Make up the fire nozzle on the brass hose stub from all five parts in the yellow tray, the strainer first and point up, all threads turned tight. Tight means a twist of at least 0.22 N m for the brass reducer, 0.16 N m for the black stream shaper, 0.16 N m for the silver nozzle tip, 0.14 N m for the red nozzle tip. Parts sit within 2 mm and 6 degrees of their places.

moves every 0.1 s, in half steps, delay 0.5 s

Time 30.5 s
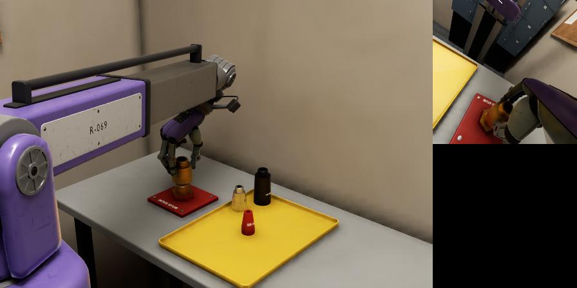C523 R482651571500600500417500445038t515520622i523574623m506574624r492528565l483531556e494597566

R498508498
R500508498
R500496498
hold
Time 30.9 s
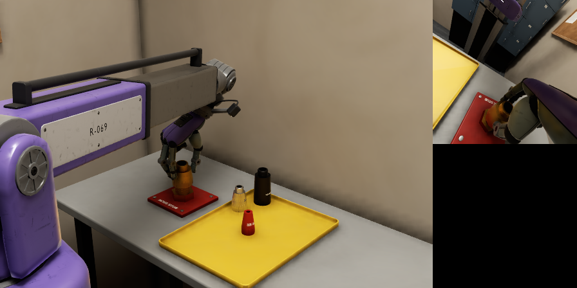C523 R482653570500600500417500445038t515520622i523574623m506574624r492528565l483531556e494599565

R500496496
hold
hold
hold
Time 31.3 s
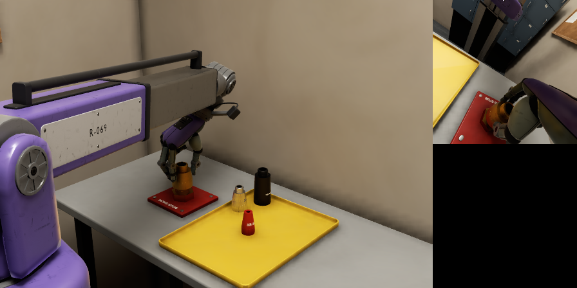C523 R482654571500600500417500445038t515520622i523574623m506573624r492529564l483531556e494600566

R500496496500526500500
R498496496500558500500
R498498496500588498500
R498498496502606498500
R498496498502616500500
R498496498502616500500
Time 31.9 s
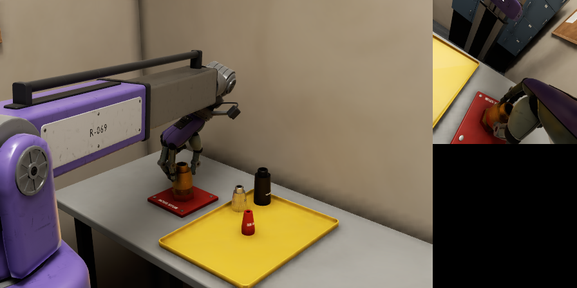C523 R482654571500600500417500445038t515520622i523574623m505573624r492529564l483531556e494600566

R498498498502618500500
R498498498502618498500
R498498498502618498500
R500498498502616498500
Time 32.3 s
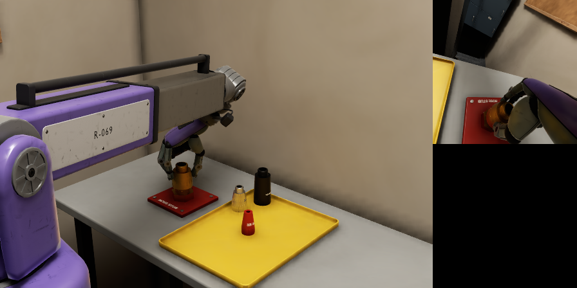C523 R481654571500600499400500495038t514520623i523574623m506573624r492529564l483531556e498600553

R500498498502616498500
R500498498502612498500
R498498498500610498500
R498498498500606498500
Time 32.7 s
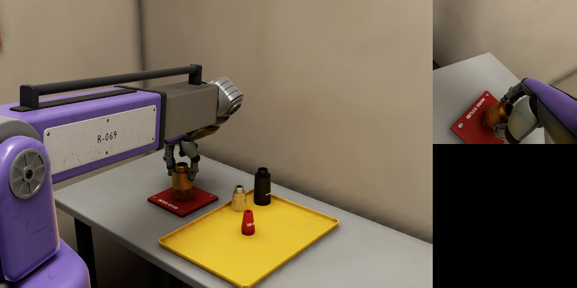C523 R481654571500600499428500569038t514520623i523573623m506573624r492529564l483531556e493599532

R498498498500606498500
R498498498500608498500
R500498498498610498500
R500498500498616498500
